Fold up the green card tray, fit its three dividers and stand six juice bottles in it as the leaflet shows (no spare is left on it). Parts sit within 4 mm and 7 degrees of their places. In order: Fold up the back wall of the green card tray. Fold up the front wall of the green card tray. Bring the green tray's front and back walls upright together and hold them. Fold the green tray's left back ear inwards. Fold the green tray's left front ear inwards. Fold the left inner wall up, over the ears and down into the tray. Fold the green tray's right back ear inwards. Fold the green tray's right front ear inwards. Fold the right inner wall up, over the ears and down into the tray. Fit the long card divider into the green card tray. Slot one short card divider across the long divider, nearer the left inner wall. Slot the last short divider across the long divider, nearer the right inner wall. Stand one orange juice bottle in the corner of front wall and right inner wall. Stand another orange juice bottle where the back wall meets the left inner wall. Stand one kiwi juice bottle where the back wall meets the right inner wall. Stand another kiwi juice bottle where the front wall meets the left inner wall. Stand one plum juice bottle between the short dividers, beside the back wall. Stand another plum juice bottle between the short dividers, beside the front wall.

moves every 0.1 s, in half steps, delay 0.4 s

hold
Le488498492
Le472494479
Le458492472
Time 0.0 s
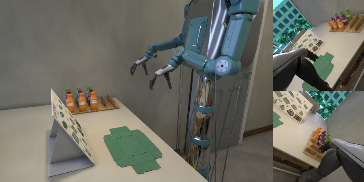C516 R507571624500600500402500481096t515488623i521606624m504606625e597503650 L539572525500600500598500519096t515512623i521394624m504394625e607531471

Le460490473
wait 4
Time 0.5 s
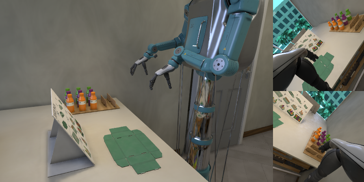C516 R507571624500600500402500481096t515488623i521606624m504606625e597503650 L539572525500600500598500519096t515512623i521394624m504394625e602530467

hold
B501501501
B504505511
B510514528
B517523545
B521529555
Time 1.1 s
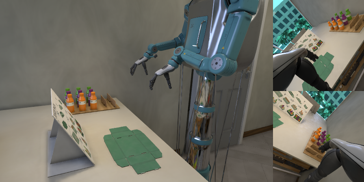C516 R507571624500600500402500481096t515488623i521606624m504606625e597503650 L539572525500600500598500519096t515512623i521394624m504394625e599529466

B521529556
B518525549
B513517534
B506508515
hold
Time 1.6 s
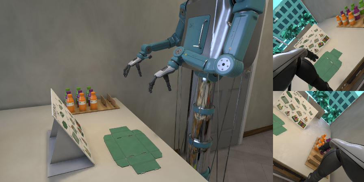C516 R492571601500600500405500469096t515488623i521606624m504606625e579503638 L536572507500600500595500531096t515512623i521394624m504394625e603529455

hold
hold
hold
hold
hold
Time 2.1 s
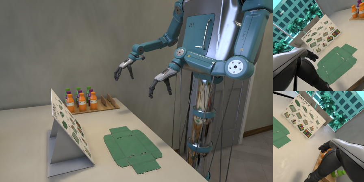C516 R482571578500600501409500459096t515488623i521606624m504606625e563503625 L535572489500600500591500541096t515512623i521394624m504394625e607529445

hold
hold
R500498500
Re500504504 Le498508499
Re499510506 Le496518500
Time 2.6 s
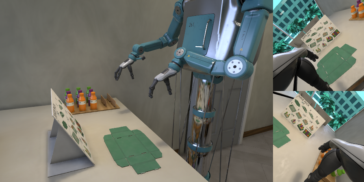C516 R482571580500600500409500459096t515488623i521606624m504606625e564503625 L535572490500600500591500541096t515512623i521394624m504394625e607529446

R500502500e501514507 Le496524500
Re499512506 Le497520501
hold
hold
hold
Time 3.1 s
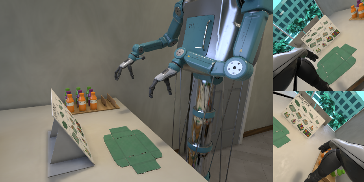C516 R482571580500600500409500459096t515488623i521606624m504606625e564504626 L535572490500600500591500541096t515512623i521394624m504394625e607531446

hold
hold
hold
hold
hold
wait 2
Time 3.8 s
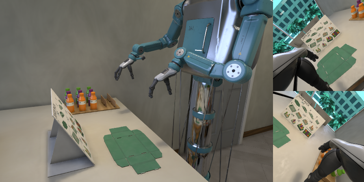C516 R482571580500600500409500459096t515488623i521606624m504606625e564506626 L535572490500600500591500541096t515512623i521394624m504394625e606534446

hold
hold
hold
hold
hold
hold
hold
hold
hold
hold
hold
Re501504503 Le498506499
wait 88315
Ri499500500m500491500
Ri497500500m500470494
Ri495500500m501447474
Ri495500500m502448453
Rm502468456
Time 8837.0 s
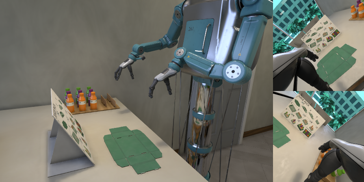C516 R482571580500600500409500459096t515488623i521606624m504606625e564506627 L535572490500600500591500541096t515512623i521394624m504394625e606534446

Rm501489473
hold
hold
hold
R498498477500496500500t500503501i500491502 L494496495500508500500t500497501i500503501m500504500
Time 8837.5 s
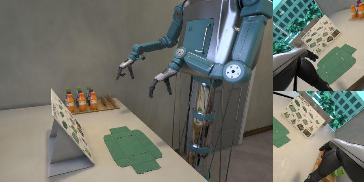C516 R482571580500600500409500459072t515488623i516605624m506545584e564506627 L535572490500600500591500541096t515512623i521394624m504394625e606534446

R496494451501492498500t500509502i500485502 L486492488500516500500t500491501i500509501m500509500
R492490422502486496500t500511501i500484497 L479488480501524498500t500489501i500511501m500512500
R489488402504482497500t500511500i500488493 L473486473501532498500t500489500i500512500m500512500
R488486391504482497500t500509498i500490486 L470484471500536500500t500489500i500511500m500512500
R489486389501482498500t500509493i501490485 L470482471500536500500t500488500i500511500m500512500
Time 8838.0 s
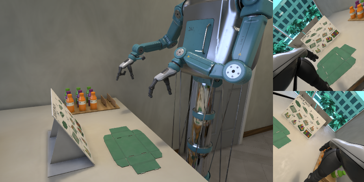C516 R482571577500600500410500457068t515489623i515601625m506543575e563507626 L534571490500600500593500537096t515511623i521396625m504396625e606534445

R490486390501480498500t500512486i500497492 L470482471499536497500t500487500i500512500m500512500
R490486390502480496500t500511484i500497495 L470482471499536497500t500488500i500511500m500512500
R489486389502480496500t500507493i500499499 L469482473501536498500t500489500i500512500m500512500
R489486389502480496500t500506502i501491497m500500498 L468482470501536498500t500490500i500510500m500510500
R490486390504480497500t500502497i500499499m500500499 L470482471500536500500t500492500i500506500m500505500e472464453
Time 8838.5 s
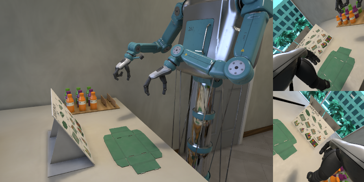C516 R479568554502600503416503445042t516505623i516580612m506543575e551515615 L528568484501600500599499512066t515495624i521413626m504413625e602530433

R490486390503482499500t500505496i501496498m500500499 L470484471500536500500t500498500i500503500m500503500
R489486389501482498500t500497496i500503500m500500501 L470484471501536498500m500501500
R488486391502480496500t499497500i500501500 L470482471501534498500t500497499i500504499m500503499
R489486392502480496500t500498499i499503501 L469482473501534498500t500498500i500501500m500501500
R490486390501482498500 L469482473501536498500t500496500i500503500m500501500
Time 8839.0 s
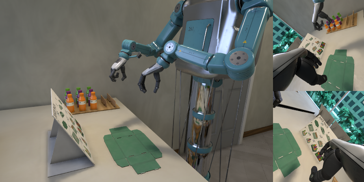C516 R476564522504600507429508430026t516518610i516574607m506543573e536521595 L519563475502600498597498476033t515478624i521430626m504429625e595523421

R490486390501482498500 L471482472501536498500t500499500i500498500m500499500
R490486390501480498500 L471482472501536498500i500499500
R489486392501480498500 L470482471500536500500t500501500
R489486396503482499500 L471484474500534500500
R492488418503486499500 L477488479500528500500
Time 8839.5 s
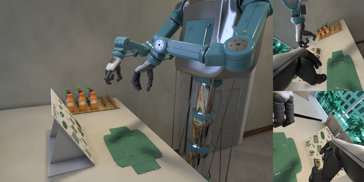C516 R473561493506599509442511419028t516517607i516577607m506543574e525520570 L511558468503600497584496446029t515475624i521432625m504431625e587513413

R496492442501490498500 L484490487500520500500
R498496472 L492494494
hold
R499500502499500502500
hold
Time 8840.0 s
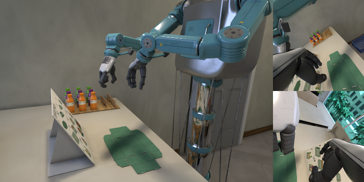C516 R471557469506599513455514412028t516517607i516577607m506543574e518509544 L504554462503600497567496426030t515475624i521431625m504430625e580505411

hold
R500504500 L500502500
R500508500e504510497 L500508500e499506502
R500516500e504520497 L500516500e499518502
R500526500e501528498 L500526500e501532503
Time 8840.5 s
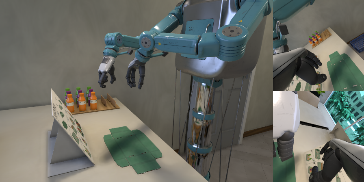C516 R470557466506599513457514411028t516517607i516577607m506543574e518507540 L503554461502600497564496423030t515476624i521431625m504430625e579504411

R500534500e501536498 L500534500e500540504
R500540500e503542499 L500540500e500546504
R500548500e504546497 L500546500e502550505
R500552500e504546497 L500552500e502552505
R500550500e501544498 L500552500e500550504
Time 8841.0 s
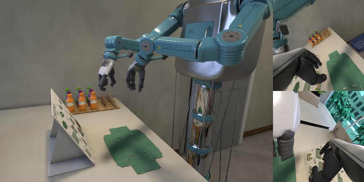C516 R470561466506599513457514411028t516517607i516577607m506543574e518510540 L503558461502600497564496423030t515476624i521431625m504430625e579508411

R500544500e501544498 L501546498e501546503
R498540499e501542498 L501540498e499544502
R500538500e500542500 L500538500e499542502
R500538500e499542502 L500538500e497542501
R500542500e500544500 L500540500e497544501
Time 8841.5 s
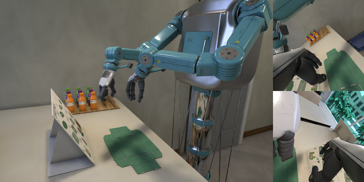C516 R470574466506599513457514411028t516517607i516577607m506543574e519522539 L503571461502600497564496423030t515476624i521431625m504430625e580520412

R500542500e500544500 L500542500e497544501
R500540500e500544500 L500540500e497544501
R500542500e500544500 L500542500e499544502
R500544500e500544500 L500542500e499544502
R500542500e500544500 L500542500e497544501
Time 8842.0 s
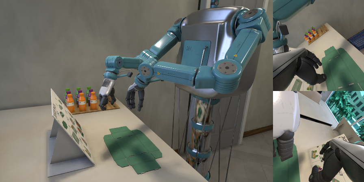C516 R470585466506599513457514411028t516517607i516577607m506543574e519533539 L503581461503600497564496423030t515476624i521431625m504430625e580532413

R500540500e497544501 L500540500e497544501
R500540500e497544501 L500540500501500498500e498544499
R500540500e497546501 L500540500e498544499
R500542500e498548499 L500542500e498546499
R500542500e498548499 L500542500e499546497
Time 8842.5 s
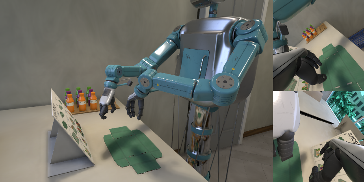C516 R470596466506599513457514411028t516517607i516577607m506543574e519545539 L503592461502600497564496423030t515476624i521431625m504430625e580544413

R500542500e498548499 L500542500e499546497
R500542500e497548501 L500542500e498546499
R500544500e497548501 L500544500e498548499
R500544500e497548501 L500544500e499548497
R500542500e497548501 L500542500e499548497
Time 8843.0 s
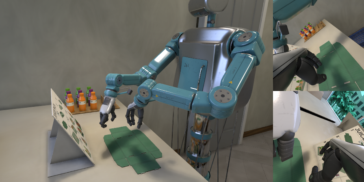C516 R470606466506599513457514411028t516517607i516577607m506543574e519557539 L503603461503600497564496423030t515476624i521431625m504430625e579555412

R500540500e497548501 L500540500e499546497
R500542500e497548501 L500542500e499546497
R500542500e497548501 L500542500e499546497
R500542500e497548501 L500542500e499548497
R500538500e496548500 L500538500e497546496
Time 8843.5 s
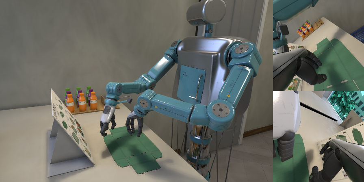C516 R470618466506599513457514411028t516517607i516577607m506543574e518570539 L503614461503600497564496423030t515476624i521431625m504430625e579568412

R500530500e495548502 L500532500e496544494
R500522500e496538500 L500522500e496536494
R500512500e498522499 L500512500e498522499
hold
hold
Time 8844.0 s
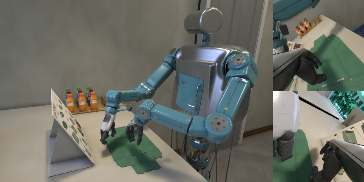C516 R470628466506599513457514411028t516517607i516577607m506543574e518582540 L503625461503600497564496423030t515476624i521431625m504430625e579580411

hold
hold
hold
R500502500 L500504500
R499510502 L500516500499500502500
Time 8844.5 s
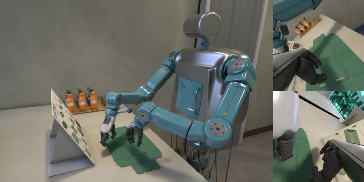C516 R470630466506599513457514411028t516517607i516577607m506543574e517588540 L503627461503600497564496423030t515476624i521431625m504430625e578585411

R499520502 L499528502
R501522503 L499534502
R501520503 L497534501
R499512502 L499530502
R499506502 L500526500
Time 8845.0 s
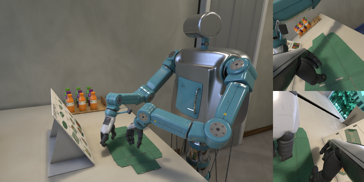C516 R470631466506599513457514411028t516517607i516577607m506543574e517588540 L503629461503600497564496423030t515476624i521431625m504430625e579585411

L500522500
L501524498498502499500
L502526496i500497501
Lm500499501
Li500495502
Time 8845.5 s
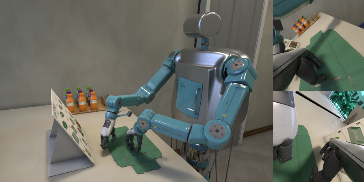C516 R470635466506599513457514411028t516517607i516577607m506543574e518588540 L502635462502600497564497423029t515476624i521432625m504430625e579588413

Lt499500500i500494502
Li500493502
Lt499499500i500492502m500498502
Li500491502
R496502498
Li500490502
Li500489502m499497502
Lt498499500i500488502
hold
Li500487502
R498510499 Lm500497502
R498526499 L503528495i500486502
R502532501 L503530495t499500500
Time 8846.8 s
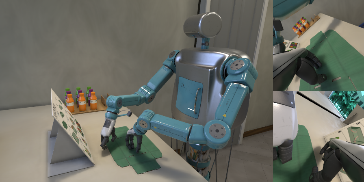C516 R470635466506599513457514411028t516517607i516577607m506543574e518588540 L502636462501600498563498422028t516476624i521434624m504431625e579588413

R507522504 L503532495496498496500i500485503
R513512506
R514506507 Lt499501500i500484502
R513502506 Li500483502
R509502504i500499500 Lt501501500i500482502
R510498503 Lm500496502
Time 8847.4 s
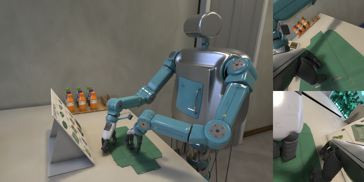C516 R471639467506599513457514411028t516517607i516577607m506543574e519590540 L502636462500600498563498422028t515475624i521433625m504431625e579588413

R511492501i501495499 Li500481502
R513484502i501493498 Li500480502
R517478502i501491498e488498519 Li500479502
R522474505i502489497e486498524 L504532496m499495502
R526470506i502487497e488498523 Li500479502
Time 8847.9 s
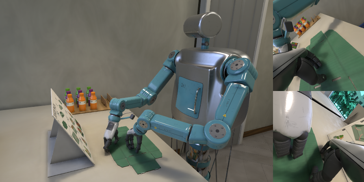C516 R474639468505599512456513411031t516517607i515582609m506543574e521592543 L502636462500600498563498422028t515475624i521434625m504431625e579588413

R522474505i503485496e487494516 Li500478502
R510484498i503484496e483488507
R491496491i503485496e481482493 Li500478502
R465500485i501495499 Li500478502
R457514483i499505502 Lm499497502
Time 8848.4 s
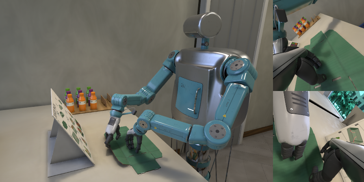C516 R476632470505599512455513412032t516517607i515584609m506543574e518592547 L502636462501600498563498422028t515475624i521433625m504431625e580588413

R469540487i498508503 Li501478502
R485550495
R497544501 Li501477502
R513526506
R525506513
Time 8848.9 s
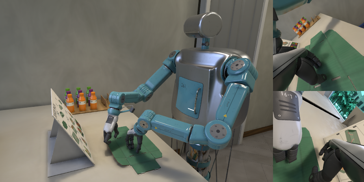C516 R474630468506599513457514411024t516517607i518569605m506543574e514587545 L502636462500600498563499422030t515476624i521432625m504430625e580588413

R533484519 Lm499498502
R538470522 Li501476501
R539464524
R546468532e503512544
R544474538i501493498e502508546
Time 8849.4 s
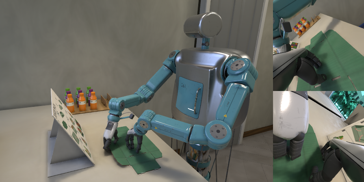C516 R473639467506599513457514411028t516517607i516577608m506543574e517589545 L502635462500600499563499422030t515476624i521432626m504430626e580588413

R529480535502498496500i502491497e501506538 L505534498m500498501
R513476531i502491497 L509534500
R504470529i501492497 L513534502
R514476530495502502500i501493498 L513534504i501477500
R540492531486506506500i500496500
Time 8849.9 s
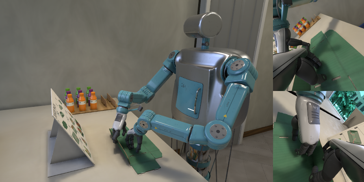C516 R485629475505599512457513411031t516517607i515582609m506543574e518593556 L502635462500600499563499422030t515476624i521431626m504430626e580588413

R568510534479510510500i499502502 Lm500500501
R588518538476512512500i499504502 Lm501501500
R595522530476508512500 Li501482501
R593524511479502510500 Li501484501
R584528489483496507500
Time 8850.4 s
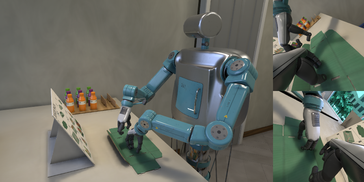C516 R491624482504600508455509411026t516517607i517573606m506543574e521596565 L503635462499600498564499423033t515476624i521427626m503429626e581588413

R578530470487492507500 L510532503i502485501
R569528465490490506500 Li502486501m500501500
R556524468492490503500 Li502487502
R536518478495492502500 Li503488502
R514508489 Li503489502
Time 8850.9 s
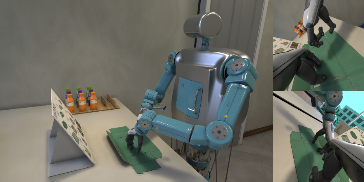C516 R514629486494599488451486414028t516517607i516576608m506543574e541604581 L503635462499600498564499423033t515476624i520426625m504430626e581588413

Li503489502
Li503490501
Li503491501
Li503491501
Li503492501
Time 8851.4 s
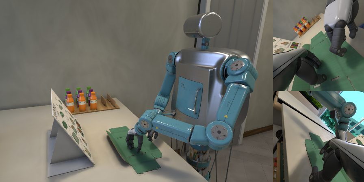C516 R527634479491598482458479412028t516517607i516576608m506543574e550607580 L503635462499600499564499423032t515476624i521427626m504431626e581588413

R497510501
R497524501 Li502493501
R496532500
R493528496 Li502494502
R487518496
R481506493 Li502495502
R479506492
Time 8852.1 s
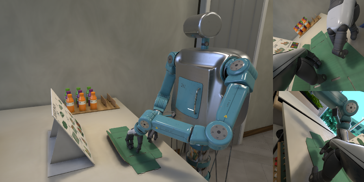C516 R526637479491598482458480412028t516517607i516576608m506543574e550607580 L503635462499600499564500423032t515476624i521428626m504431626e581588413

R485506495 Li502496501
R487504496 L513534500
R487498496
R483490494t497502499 Li503496500
R482482491t496503499 Li503497500
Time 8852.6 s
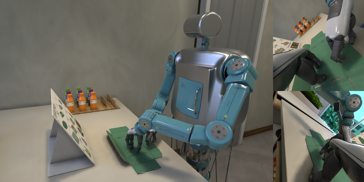C516 R524639478492598482458480412029t517516607i516576608m506543574e549607579 L503635462499600499564500423031t515476624i521429626m504431626e581588413

R479474489t495505498
R472470488 Li502498501
R469466487t493507497 Li502499501
R471466487t492508496
R495476502500502500500t499501499 Li502499501
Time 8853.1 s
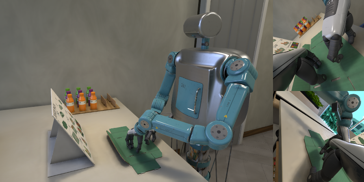C516 R523638477492598482458481412032t520513608i516576608m506543574e548607578 L503635462499600498564500423032t515476624i521428625m504431626e581589413

R512484520500510500500t502498501 Lt500499500i502499501m500499500
R521496533500516500500 Li502500501
R523504538500520500500
R513514540500526500500
R499528538500530500500 Lt499498500i501501501
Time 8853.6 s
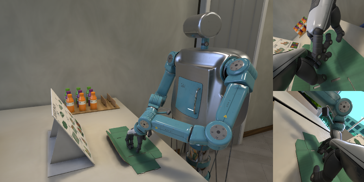C516 R519630476491598482456479412025t514519606i516576608m506543574e544606575 L502635463499600499564499423031t515477624i521429625m504431625e581589413

R491536536500532500500
R489540535500534500500
R483532529500532500500 Li501501501
R476522521502526501500
R469510513502522501500e507502490
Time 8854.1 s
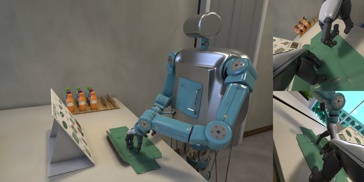C516 R522633486487598484438479424028t516517607i516576608m506543574e556608582 L502635463499600499564499423031t515476624i521429625m504430625e581589413

R465502507500518500500 Lt500501500i502501501
R460490500500514500500 Li502501501
R456476489502512501500
R445466479501510503500 Li502502500
R439460474499510502500t498505497e457506456
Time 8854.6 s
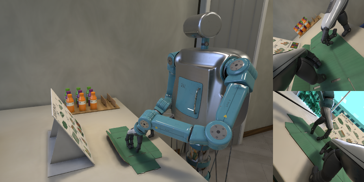C516 R517639493484598487422480440028t516517607i516576608m506543574e566608582 L502635463499600499564500423030t515475624i521430626m504430625e581589413

R440464472497508501500t499506497e440500463 Lt501500500
R451478478500506500500t500502499e442496473 Li502496501
R467488486t501499500e462496481
R484494492 Li501495501
Li501494502
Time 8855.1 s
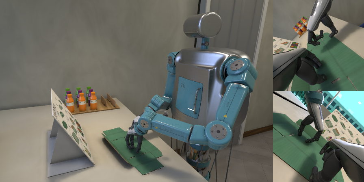C516 R504632490482598489416479450028t515517607i516576608m506543574e560609574 L502636462499600498564499423029t514476624i521434625m504431625e581588413

hold
Li501493502
R498500499 L513530500t502500500
R497490496500492500500 L513520500i501492502
R494478495500484500500 L513508500i501491502
R494472495500482500500 L513498500
R499474497500482500500 L507490499t499500500
